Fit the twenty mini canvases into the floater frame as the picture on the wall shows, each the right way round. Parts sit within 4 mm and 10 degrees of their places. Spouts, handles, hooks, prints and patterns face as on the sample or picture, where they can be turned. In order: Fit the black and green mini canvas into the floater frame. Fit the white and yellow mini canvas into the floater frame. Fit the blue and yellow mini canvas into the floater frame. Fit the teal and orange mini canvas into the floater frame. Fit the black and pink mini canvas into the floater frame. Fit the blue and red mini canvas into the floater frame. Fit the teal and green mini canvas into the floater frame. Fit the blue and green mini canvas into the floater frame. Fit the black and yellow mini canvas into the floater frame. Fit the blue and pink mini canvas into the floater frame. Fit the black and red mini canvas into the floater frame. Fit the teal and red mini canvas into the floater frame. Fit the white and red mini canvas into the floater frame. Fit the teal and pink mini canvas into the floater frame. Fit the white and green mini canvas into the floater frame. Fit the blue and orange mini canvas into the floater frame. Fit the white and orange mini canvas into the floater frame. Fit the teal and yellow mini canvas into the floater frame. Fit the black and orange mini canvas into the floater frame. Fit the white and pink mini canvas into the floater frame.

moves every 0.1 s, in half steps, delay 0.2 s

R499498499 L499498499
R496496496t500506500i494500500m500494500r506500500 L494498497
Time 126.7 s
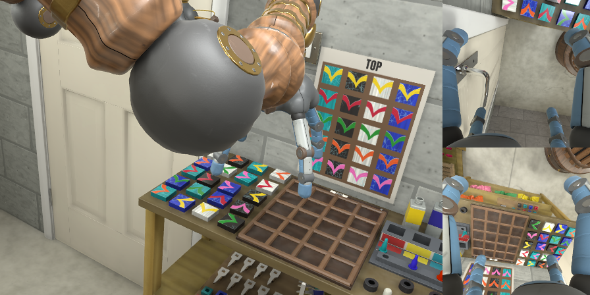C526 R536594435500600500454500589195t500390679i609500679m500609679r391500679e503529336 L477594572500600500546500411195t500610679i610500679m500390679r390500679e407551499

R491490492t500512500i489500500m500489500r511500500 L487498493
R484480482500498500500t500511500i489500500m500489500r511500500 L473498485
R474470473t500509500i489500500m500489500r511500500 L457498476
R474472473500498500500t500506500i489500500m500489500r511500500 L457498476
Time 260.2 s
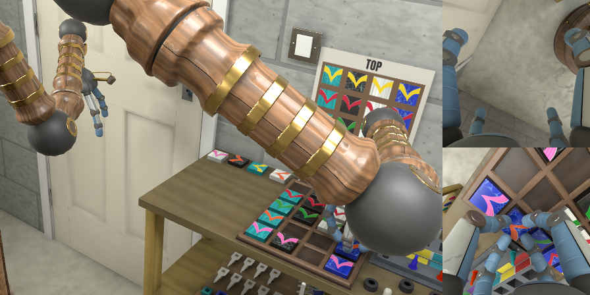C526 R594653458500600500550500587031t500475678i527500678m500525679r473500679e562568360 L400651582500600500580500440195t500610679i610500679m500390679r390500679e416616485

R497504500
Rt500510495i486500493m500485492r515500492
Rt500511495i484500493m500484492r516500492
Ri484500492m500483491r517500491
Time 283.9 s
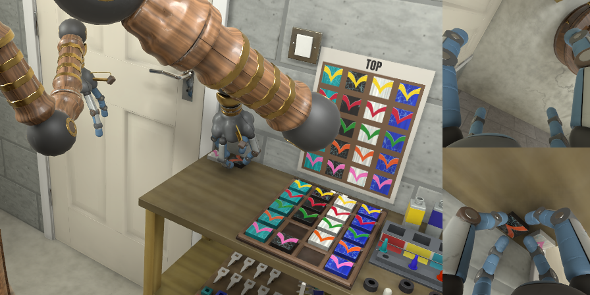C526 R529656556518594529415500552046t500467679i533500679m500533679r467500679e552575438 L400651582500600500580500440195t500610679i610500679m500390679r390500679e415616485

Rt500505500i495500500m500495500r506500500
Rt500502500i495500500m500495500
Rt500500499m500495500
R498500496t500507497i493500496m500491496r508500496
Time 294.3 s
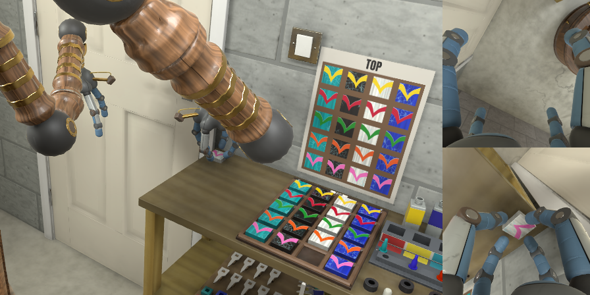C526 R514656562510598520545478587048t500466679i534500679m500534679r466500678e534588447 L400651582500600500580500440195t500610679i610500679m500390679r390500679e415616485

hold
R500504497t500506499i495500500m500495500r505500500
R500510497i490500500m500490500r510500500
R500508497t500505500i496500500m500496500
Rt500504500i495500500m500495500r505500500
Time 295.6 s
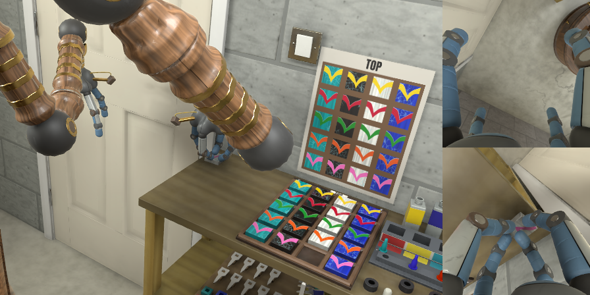C526 R510657555510597520545478586002t500486673i527501679m500507669r474501679e534591442 L400651582500600500580500440195t500610679i610500679m500390679r390500679e415616485

R494502486t500498501i482499491m500504502r518499491
Rt500490506i497499499m500517509r502499499
Ri496499499r503499499
R497502497i495498499r503498499
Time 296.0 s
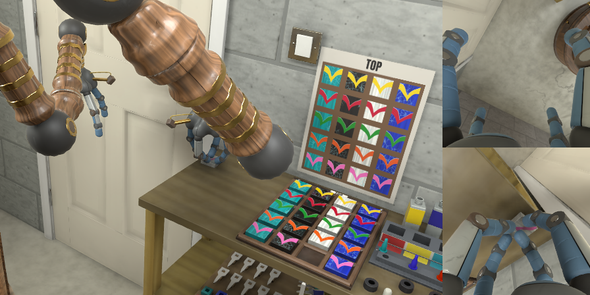C526 R509657553510597520545478586010t500483675i527501679m500512673r474501679e534592440 L400651582500600500580500440195t500610679i610500679m500390679r390500679e415616485

Rt500494501i498498499m500508502r500498499
R498500496t500490501i505498499m500511501r494498499
R500498497t500491500i507498499r492498499
R503492503494500503500i508498499
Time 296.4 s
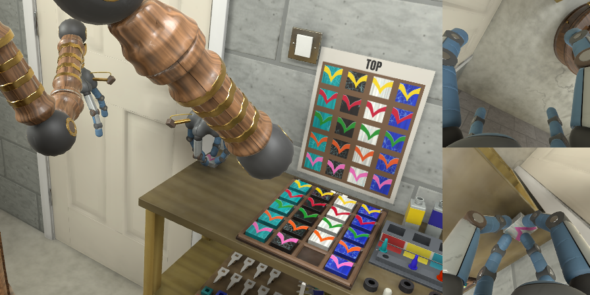C526 R509657553510598520545478587035t500472679i527500679m500527679r472500679e534592440 L400651582500600500580500440195t500610679i610500679m500390679r390500679e416616485

R504486507489500506500i504500500m500503500r496500500
R506486514480500509500r499501501
R508490515476500511500i500501501
R506496514480500509500
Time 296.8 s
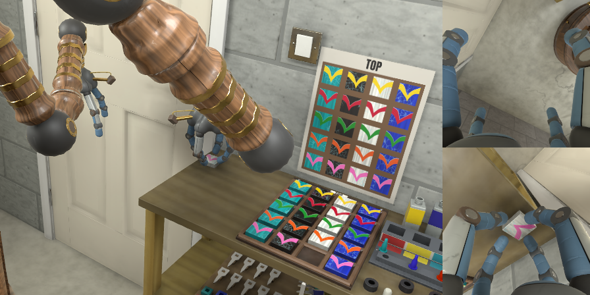C526 R510655555505599509546490588048t500466679i534499678m500534679r465500679e534589446 L400651582500600500580500440195t500610679i610500679m500390679r390500679e415616485

R505502510488500507500r501500500
R503502503493500504500
R500500497
hold
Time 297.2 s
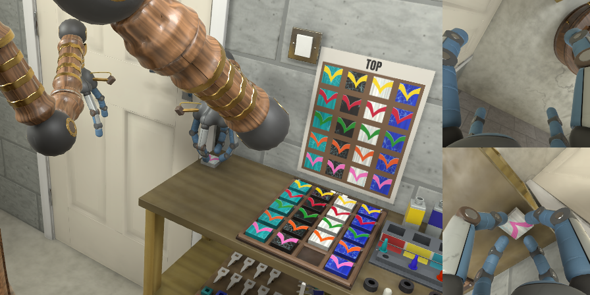C526 R511656557500600500546500589048t500466679i534500679m500534679r466500679e532584454 L400651582500600500580500440195t500610679i610500679m500390679r390500679e415616485

hold
R501506499t500502500i497500500m500497500r504500500
R503512497t500504500i495500500m500495500r506500500
R501510496t500504500i495500500m500495500
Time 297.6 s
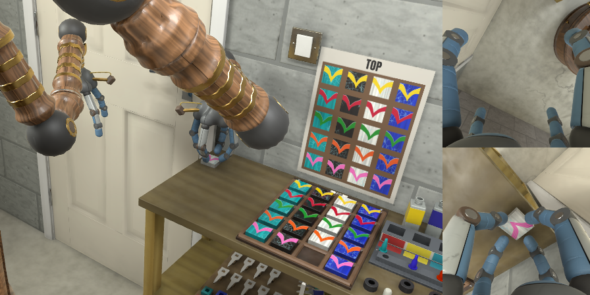C526 R511656557500600500546500589047t500467679i533500679m500533679r467500679e532584454 L400651582500600500580500440195t500610679i610500679m500390679r390500679e415616485

Rt500504501i494500500m500495500r506500500
Rt500504500i500500499m500500499r501500499
Rt500502499i495500498m500496498r505500498
Rt500504497i490500495m500491496r510500495
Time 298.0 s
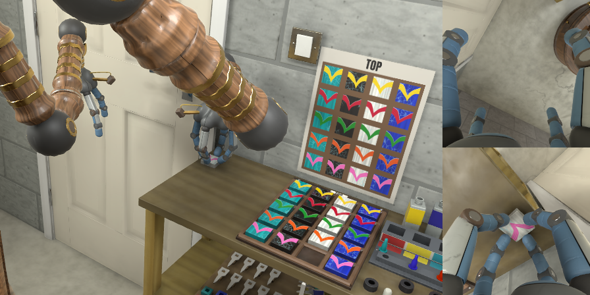C526 R511657557500600500546500589039t500472679i530500679m500530679r471500679e531584454 L400651582500600500580500440195t500610679i610500679m500390679r390500679e415616485

R500500497t500504497m500490496r510500496
R500494497t500504498i491500496m500491496r509500496
R500486497t500503499i489501496m500490496r510500496
R504472490t500504499i488501495m500490496r511501495e513488501
R511464480t500505498i487501494m500489495r513501494
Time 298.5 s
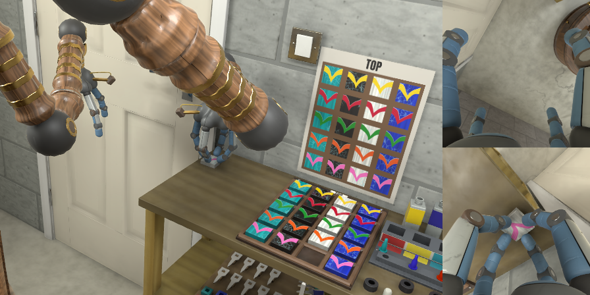C526 R511657557500600500546500589032t500475677i528499678m500527678r474499678e532584454 L400651582500600500580500440195t500610679i610500679m500390679r390500679e415616485

R523460461500502500500t500506497i486502493m500488494
R533464441i485502493m500486494r515501493
R546472419t500507496i484501492m500485493r516501492
R555482403t500508496i482501491m500484492r517501491e538520415
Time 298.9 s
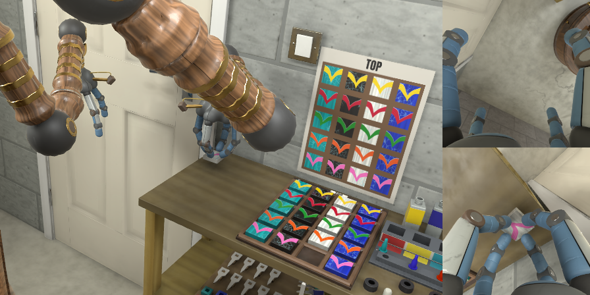C526 R515648549500600501547499588032t500475677i528499679m500526678r474499679e537585446 L400651582500600500580500440195t500610679i610500679m500390679r390500679e415616485

R560490398t500509496i481502491m500483491r518501491e537520408
R560498398497502500500t500510495i480502490m500482490r519501490e528522406
R558500398i479502489m500481490r521501489e520522406
R559500396e515518405
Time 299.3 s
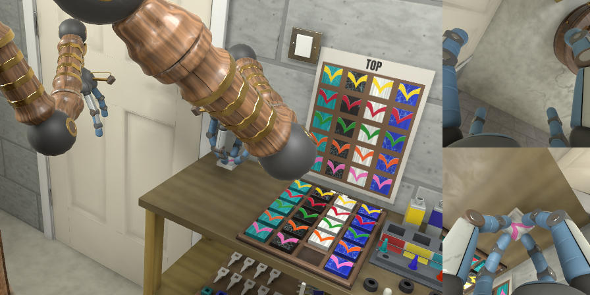C526 R526646530500600501547499588032t500475677i528498679m500526678r474499679e545590425 L400651582500600500580500440195t500610679i610500679m500390679r390500679e416616485

R560500398e522502403
R560500398497502500500e536482403
R560500398e531482403
R559500396e514492403
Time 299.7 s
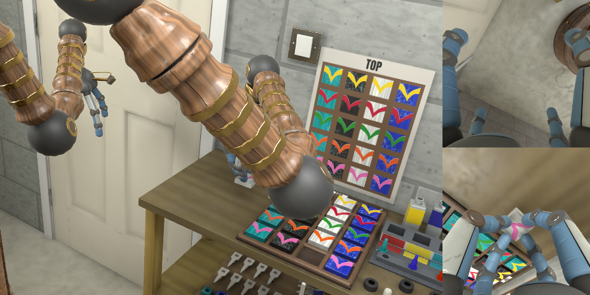C526 R539646508500600501548499588032t500475677i528498679m500526678r474499679e549592402 L400651582500600500580500440195t500610679i610500679m500390679r390500679e416616485

R558500398e501496405
R558500398497502500500e497494407
R560500398e496490408
R560498398e493486411
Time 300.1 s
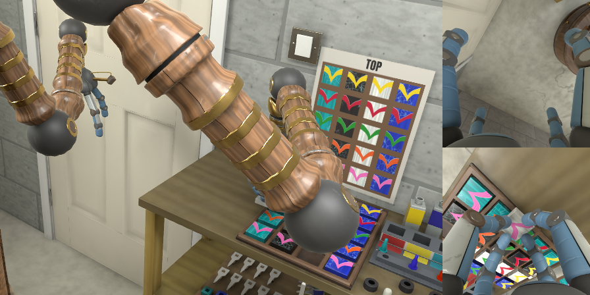C526 R553646483500600501549499587032t500475677i528498679m500526678r474499679e550591379 L400651582500600500580500440195t500610679i610500679m500390679r390500679e416616485

R559502399e489484413
R556508402499502501500e486486418
R547518418e484490435
R533524438e484494455
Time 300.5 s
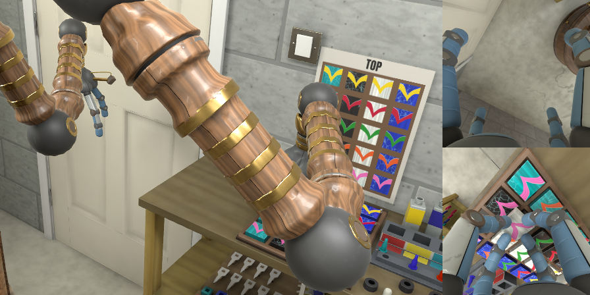C526 R565647464500600501549499587032t500475677i528498679m500526678r474499679e546588359 L400651582500600500580500440195t500610679i610500679m500390679r390500679e416616485

R517524464
R507518484
R501508496
hold
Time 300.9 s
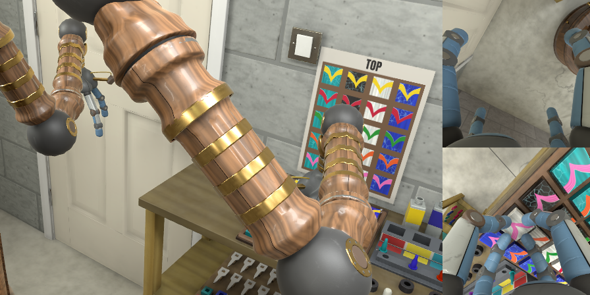C526 R572652452500600501550500587032t500475677i528498679m500526678r474499679e543588351 L400651582500600500580500440195t500610679i610500679m500390679r390500679e416616486

hold
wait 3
R496498502
hold
R496496502
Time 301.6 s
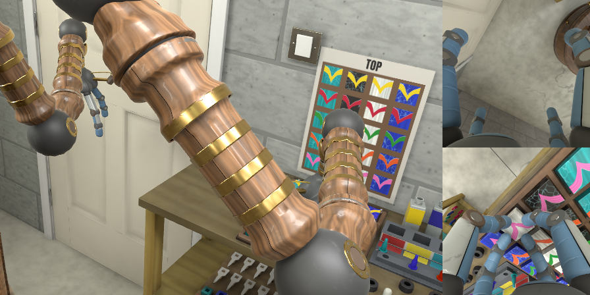C526 R572653452500600500550500587032t500475677i528498679m500526678r474499679e543588352 L400651582500600500580500440195t500610679i610500679m500390679r390500679e416616485

hold
hold
R497504500
R497508500
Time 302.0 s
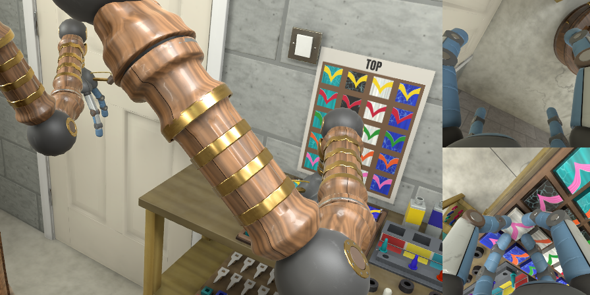C526 R571652452500600500550500587032t500475677i528498679m500526678r474499679e543588352 L400651582500600500580500440195t500610679i610500679m500390679r390500679e416616485

R496508499
R496506499
hold
R497500500
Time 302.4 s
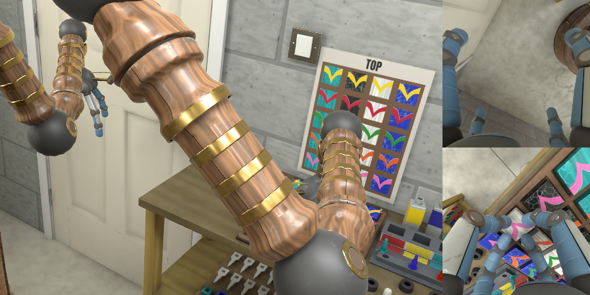C526 R571654452500600500550500587032t500475677i528498679m500526678r474499679e543588352 L400651582500600500580500440195t500610679i610500679m500390679r390500679e416616485

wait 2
Rr520501490
Rt500502497i489502493m500491494r510501493
Rt500487501i507502499m500509499r491501499
R497500500t500478502i520502500m500522501r478501500
Rt500477502i523501501m500525502r475501501
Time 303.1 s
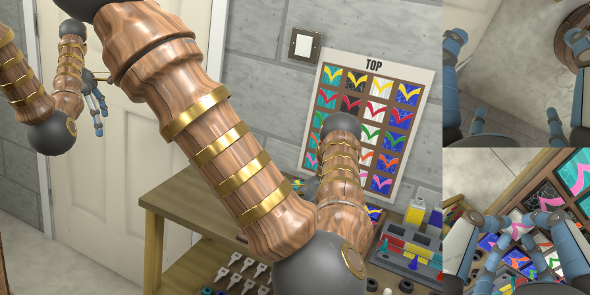C526 R571655452500600500550500587032t500474676i528498678m500526678r474499678e543588352 L400651582500600500580500440195t500610679i610500679m500390679r390500679e416616485

Rt500487501i517500502m500518502r483500502
Ri510500501r491500501
Ri507500501m500507501r494500501
R499500499m500505501r495500501
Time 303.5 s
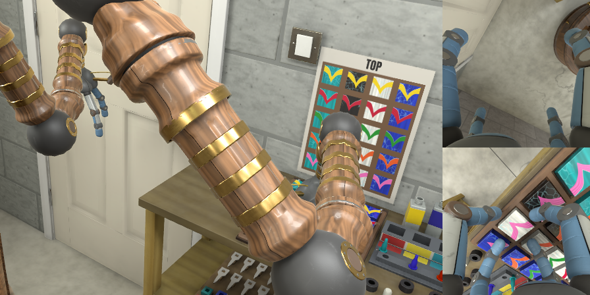C526 R571655452500600500550500587077t500451679i547500678m500548678r453500678e543588352 L400651582500600500580500440195t500610679i610500679m500390679r390500679e416616485

R497496497i505500501m500505501r495501501
R496490493i503500501
R490482485i499500500m500501500r499500500
R485472478m500498500r502500500
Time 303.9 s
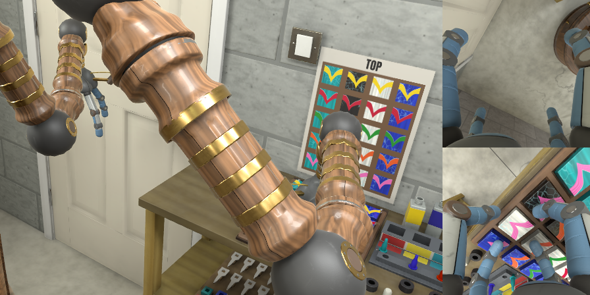C526 R571654452500600500550500587083t500450679i553500679m500553679r448500679e542588351 L400651582500600500580500440195t500610679i610500679m500390679r390500679e416616485

R482458472i497500500m500497500e506476473
R479444467r502500500e526450464
R479422464e527444462
R478402465r501500500e520452467
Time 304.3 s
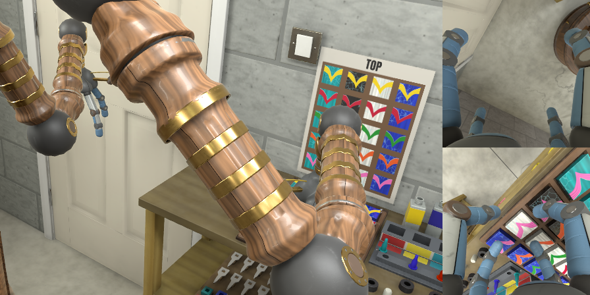C526 R568647447500600500550500587081t500450679i551500679m500551679r449500679e544583344 L400651582500600500580500440195t500610679i610500679m500390679r390500679e416616485

R476404464e527436465
R476422464e536414462
R482440469e536410468
R487454479e529422478
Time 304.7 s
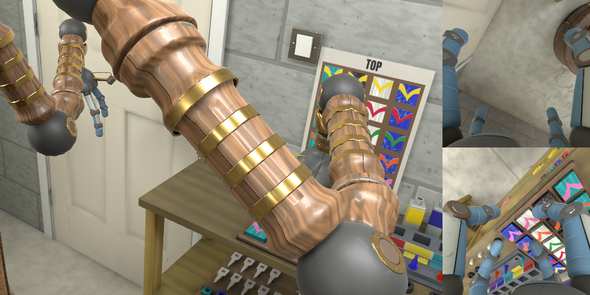C526 R563628439501600501550499587080t500450679i550500679m500550679r450500679e549568335 L400651582500600500580500440195t500610679i610500679m500390679r390500679e416616486

R491470486e521444489
R494484495e515462495
Re508482500
hold
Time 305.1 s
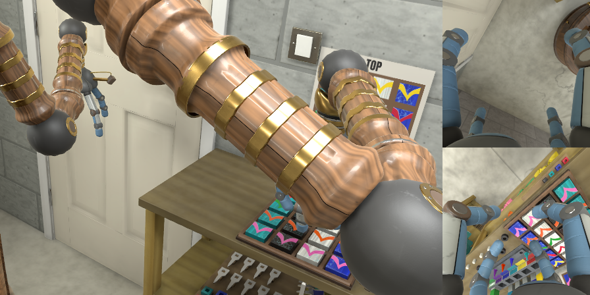C526 R561620435500600500550500587080t500450679i550500679m500550679r450500679e553555331 L400651582500600500580500440195t500610679i610500679m500390679r390500679e416616486

hold
hold
hold
hold
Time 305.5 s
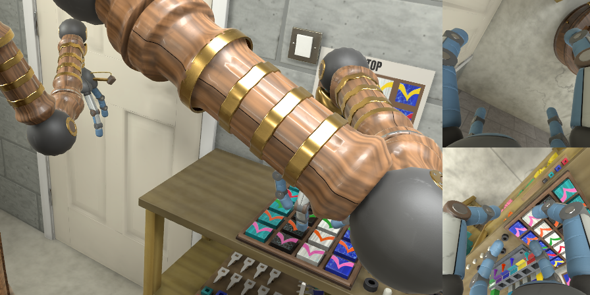C526 R561620435500600500550500587080t500450679i550500679m500550679r450500679e553554331 L400651582500600500580500440195t500610679i610500679m500390679r390500679e416616485

hold
hold
hold
hold
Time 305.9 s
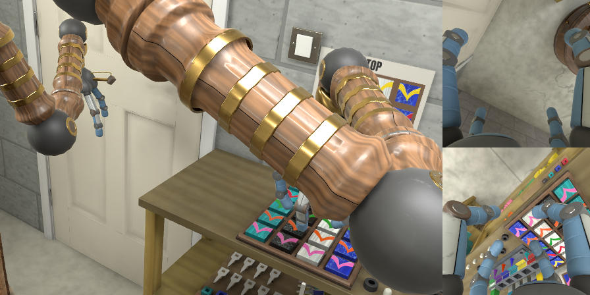C526 R561620435500600500550500587080t500450679i550500679m500550679r450500679e553555331 L400651582500600500580500440195t500610679i610500679m500390679r390500679e416616485

hold
hold
hold
hold
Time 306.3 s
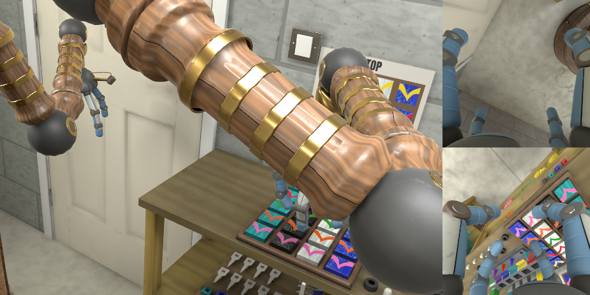C526 R561620435500600500550500587080t500450679i550500679m500550679r450500679e553555331 L400651582500600500580500440195t500610679i610500679m500390679r390500679e416616485

done
